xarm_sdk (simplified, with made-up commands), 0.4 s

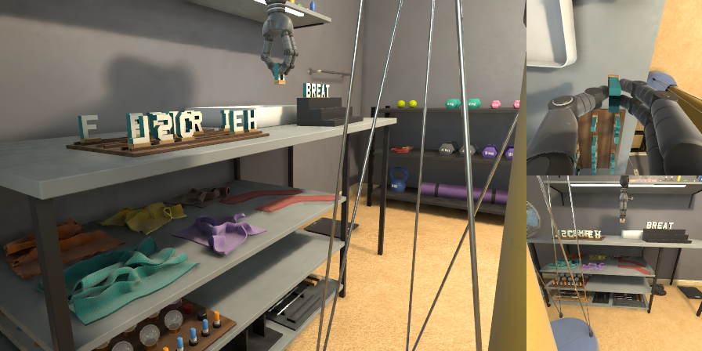R 662 -346 1012, -6 0 -100, -99 -10 6, 11, tips 0 -18 176, 15 16 178, -15 16 178. Base. Camera -118 645 906, 64 -74 -21, -76 -65 -2
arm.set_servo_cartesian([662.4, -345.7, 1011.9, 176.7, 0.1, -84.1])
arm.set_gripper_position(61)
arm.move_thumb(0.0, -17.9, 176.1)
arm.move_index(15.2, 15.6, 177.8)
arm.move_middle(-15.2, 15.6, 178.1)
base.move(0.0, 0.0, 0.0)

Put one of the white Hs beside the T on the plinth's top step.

arm.set_servo_cartesian([683.4, -465.8, 1025.5, 176.7, -0.4, -83.4])
arm.set_gripper_position(0)
arm.move_thumb(0.0, -7.2, 171.8)
arm.move_index(15.2, 7.3, 174.4)
arm.move_middle(-15.2, 5.8, 174.3)
